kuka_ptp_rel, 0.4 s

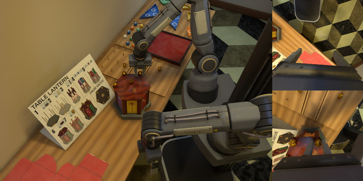R joints 4 12 -5 119 -25 48 -75, 364 -287 1005, 0 0 -100, -99 13 0, 30. L joints -10 15 -2 96 -20 73 15, 435 222 1124, 0 0 -100, 0 100 0, 110. Torso joints 575. Base. Camera 556 573 1987, -12 -60 -79, -98 20 0

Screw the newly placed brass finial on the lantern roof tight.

R: PTP_REL {A1 5.53, A2 -0.02, A3 6.03, A4 -0.23, A5 -1.31, A6 1.00, A7 -45.99}
